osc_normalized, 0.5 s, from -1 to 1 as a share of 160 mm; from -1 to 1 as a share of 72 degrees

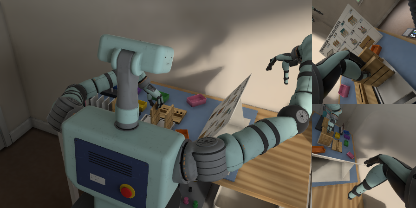R 621 -340 1181, 5 7 -100, 64 77 9, 81, tips 13 -10 103, 18 89 104, 3 90 105. L 554 146 917, 5 -6 -100, -4 100 -6, 5, tips 12 -31 105, 17 -48 105, 4 -49 105. Base. Camera -564 -361 1799, 75 34 -58, 42 -91 2

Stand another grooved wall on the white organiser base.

[-0.004, 0.000, 0.002, 0.000, 0.000, 0.000, -1.00, 0.000, 0.000, 0.000, 0.000, 0.000, 0.000, 0.000, 0.000, 0.000, 0.026, -0.001, -0.044, 0.000, 0.038, 0.000, 1.00, 0.000, 0.000, 0.000, 0.000, 0.000, 0.000, 0.000, 0.000, 0.000, 0.000, 0.000, 0.000]
